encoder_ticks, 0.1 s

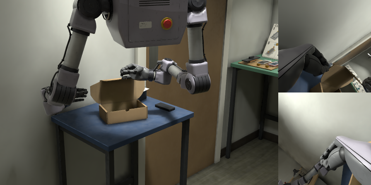R joints -14 3 110 102 -75 -1, 315 -13 266, -41 91 10, 91 39 17, 0, tips 14 39 124, 21 49 125, 5 49 125, -11 51 122, -29 52 109. L joints -10 20 85 122 -51 -18, 414 165 145, 9 -100 0, -100 -9 0, 0, tips 15 -41 124, 21 -52 125, 5 -50 125, -11 -51 122, -29 -52 109. Torso joints 645. Base. Camera -1458 590 796, 88 -34 -33, -36 -93 0
1886,2085,3298,3212,1193,2034,0,14,39,124,21,49,125,5,49,125,-11,51,122,-29,52,109,1938,2279,3017,3440,1468,1838,0,15,-41,124,21,-52,125,5,-50,125,-11,-51,122,-29,-52,109,645,0,0,2048

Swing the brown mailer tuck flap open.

1901,2085,3234,3229,1182,1993,0,14,42,122,21,51,125,5,49,125,-12,50,122,-29,53,109,1938,2279,3017,3440,1468,1838,0,15,-45,123,21,-48,124,5,-49,125,-11,-51,122,-29,-52,109,645,0,0,2048
